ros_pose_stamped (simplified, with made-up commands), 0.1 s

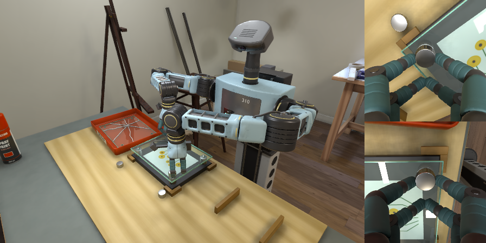R 332 -221 81, 0 0 -100, -100 -1 0, 22, tips 17 -19 130, 19 20 131, -19 5 126, -19 -6 127. L 480 9 81, 0 0 -100, -61 -80 0, 22, tips 20 19 130, 19 -19 131, -19 -5 127, -19 6 127. Base. Camera 871 495 613, -58 -67 -47, -75 66 -2
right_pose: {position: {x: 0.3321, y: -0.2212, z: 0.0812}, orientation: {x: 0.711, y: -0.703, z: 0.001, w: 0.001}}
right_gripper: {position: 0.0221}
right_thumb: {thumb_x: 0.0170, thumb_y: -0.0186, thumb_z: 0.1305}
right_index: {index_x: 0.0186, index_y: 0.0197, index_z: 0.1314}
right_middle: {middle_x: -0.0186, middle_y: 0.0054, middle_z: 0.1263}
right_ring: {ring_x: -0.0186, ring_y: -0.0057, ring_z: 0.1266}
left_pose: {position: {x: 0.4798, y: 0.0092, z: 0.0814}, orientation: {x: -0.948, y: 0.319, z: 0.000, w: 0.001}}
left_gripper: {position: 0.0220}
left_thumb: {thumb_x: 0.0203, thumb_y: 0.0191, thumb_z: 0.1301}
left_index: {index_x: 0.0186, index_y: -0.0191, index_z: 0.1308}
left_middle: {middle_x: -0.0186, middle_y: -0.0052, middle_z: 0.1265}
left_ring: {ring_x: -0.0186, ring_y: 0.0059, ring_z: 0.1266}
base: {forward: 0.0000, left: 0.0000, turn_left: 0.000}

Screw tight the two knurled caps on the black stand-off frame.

right_pose: {position: {x: 0.3332, y: -0.2213, z: 0.0844}, orientation: {x: 0.708, y: -0.706, z: 0.001, w: 0.000}}
right_gripper: {position: 0.0278}
right_thumb: {thumb_x: 0.0170, thumb_y: -0.0226, thumb_z: 0.1305}
right_index: {index_x: 0.0186, index_y: 0.0237, index_z: 0.1314}
right_middle: {middle_x: -0.0186, middle_y: 0.0094, middle_z: 0.1263}
right_ring: {ring_x: -0.0186, ring_y: -0.0098, ring_z: 0.1266}
left_pose: {position: {x: 0.4800, y: 0.0088, z: 0.0848}, orientation: {x: -0.947, y: 0.323, z: 0.000, w: 0.001}}
left_gripper: {position: 0.0277}
left_thumb: {thumb_x: 0.0203, thumb_y: 0.0231, thumb_z: 0.1301}
left_index: {index_x: 0.0186, index_y: -0.0231, index_z: 0.1308}
left_middle: {middle_x: -0.0186, middle_y: -0.0092, middle_z: 0.1265}
left_ring: {ring_x: -0.0186, ring_y: 0.0099, ring_z: 0.1266}
